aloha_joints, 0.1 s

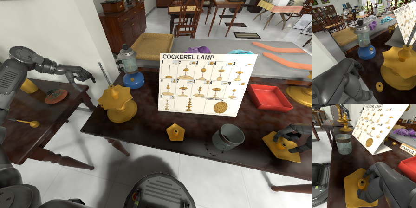R joints 79 77 -82 66 138 -84 -61, 415 -468 24, -38 32 -86, 65 76 0, 25, tips 15 20 124, 15 75 125, 6 43 74, -10 40 66, -21 39 59. L joints 61 73 -32 71 109 -81 -20, 508 481 141, -14 -38 -91, -94 34 0, 43, tips 15 -7 124, 15 -87 125, 6 -43 74, -10 -41 66, -22 -39 60. Torso joints 166. Base. Camera 168 18 498, 60 16 -78, 21 -98 -4
[1.065, 1.283, -0.551, 1.244, 1.906, -1.408, -0.344, 0.45, 0.015, -0.007, 0.124, 0.015, -0.087, 0.125, 0.006, -0.043, 0.074, -0.010, -0.041, 0.066, -0.022, -0.039, 0.060, 1.374, 1.350, -1.439, 1.146, 2.406, -1.463, -1.058, 0.26, 0.015, 0.020, 0.124, 0.015, 0.075, 0.125, 0.006, 0.043, 0.074, -0.010, 0.040, 0.066, -0.021, 0.039, 0.059, 0.166, 0.000, 0.000, 0.000]

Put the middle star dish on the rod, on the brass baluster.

[1.065, 1.282, -0.551, 1.244, 1.906, -1.408, -0.344, 0.45, 0.015, -0.007, 0.124, 0.016, -0.086, 0.125, 0.006, -0.043, 0.074, -0.010, -0.041, 0.067, -0.021, -0.039, 0.060, 1.374, 1.350, -1.439, 1.147, 2.405, -1.463, -1.058, 0.18, 0.015, 0.024, 0.124, 0.015, 0.070, 0.125, 0.006, 0.043, 0.073, -0.010, 0.040, 0.066, -0.021, 0.039, 0.059, 0.166, 0.000, 0.000, 0.000]
